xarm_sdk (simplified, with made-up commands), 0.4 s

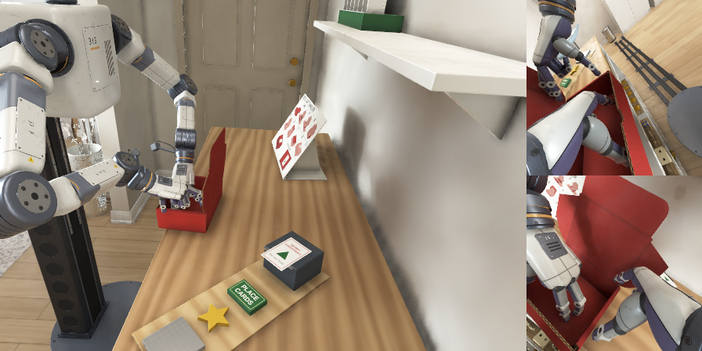R 349 -95 915, 19 24 -95, 95 19 24, 96, tips 20 -10 123, 23 103 125, 6 106 125, -10 40 66, -21 39 60. L 308 23 850, 0 0 -100, -6 100 0, 96, tips 17 12 123, 23 -106 124, 7 -114 123, -10 -40 66, -21 -39 60. Camera 574 -954 1485, 2 89 -46, 100 1 6
right.set_servo_cartesian([348.5, -94.5, 915.4, 166.1, -11.5, 103.9])
right.set_gripper_position(850)
right.move_thumb(20.3, -10.0, 123.4)
right.move_index(23.3, 102.6, 125.3)
right.move_middle(6.1, 106.5, 125.3)
right.move_ring(-9.7, 40.1, 66.4)
right.move_little(-21.3, 39.2, 59.9)
left.set_servo_cartesian([308.0, 23.3, 850.1, 179.9, 0.1, -176.8])
left.set_gripper_position(850)
left.move_thumb(16.6, 12.2, 122.7)
left.move_index(23.4, -106.3, 124.1)
left.move_middle(6.5, -114.1, 122.8)
left.move_ring(-9.8, -40.0, 65.8)
left.move_little(-21.4, -39.0, 60.1)

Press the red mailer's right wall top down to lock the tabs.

right.set_servo_cartesian([345.9, -84.7, 920.7, 177.5, -2.8, 93.0])
right.move_thumb(15.4, -11.6, 123.5)
right.move_index(24.4, 106.6, 123.6)
right.move_middle(5.8, 106.0, 125.7)
right.move_ring(-9.7, 40.2, 66.6)
right.move_little(-21.2, 39.3, 59.9)
left.set_servo_cartesian([324.5, 56.4, 854.7, 179.9, 0.1, -175.0])
left.set_gripper_position(846)
left.move_thumb(14.9, 12.2, 122.7)
left.move_index(23.4, -106.3, 123.7)
left.move_middle(6.6, -106.1, 124.8)
left.move_ring(-9.9, -40.0, 65.6)
left.move_little(-21.1, -39.1, 59.3)
